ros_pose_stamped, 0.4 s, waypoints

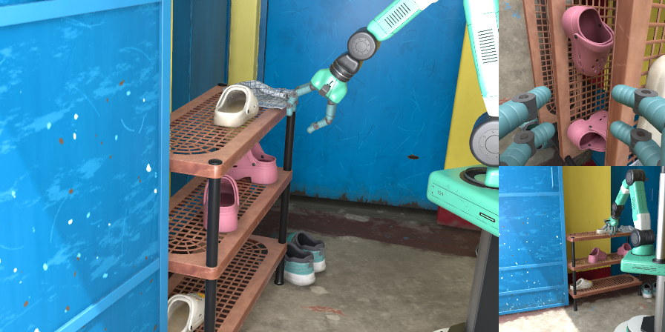R 370 -362 739, 36 -43 -83, 60 -57 56, 52, tips 19 -34 147, 18 34 147, -18 34 146, -18 -34 147. Camera 1331 1120 1231, -45 -83 -34, -88 46 5
pose: {position: {x: 0.3700, y: -0.3621, z: 0.7393}, orientation: {x: 0.883, y: 0.368, z: 0.086, w: 0.279}}
gripper: {position: 0.0522}
thumb: {thumb_x: 0.0187, thumb_y: -0.0341, thumb_z: 0.1468}
index: {index_x: 0.0184, index_y: 0.0341, index_z: 0.1466}
middle: {middle_x: -0.0184, middle_y: 0.0341, middle_z: 0.1465}
ring: {ring_x: -0.0184, ring_y: -0.0340, ring_z: 0.1465}

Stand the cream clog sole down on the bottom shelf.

pose: {position: {x: 0.3960, y: -0.4286, z: 0.8098}, orientation: {x: 0.896, y: 0.346, z: 0.093, w: 0.263}}
gripper: {position: 0.0525}
thumb: {thumb_x: 0.0187, thumb_y: -0.0344, thumb_z: 0.1462}
index: {index_x: 0.0184, index_y: 0.0351, index_z: 0.1460}
middle: {middle_x: -0.0184, middle_y: 0.0347, middle_z: 0.1467}
ring: {ring_x: -0.0184, ring_y: -0.0346, ring_z: 0.1464}
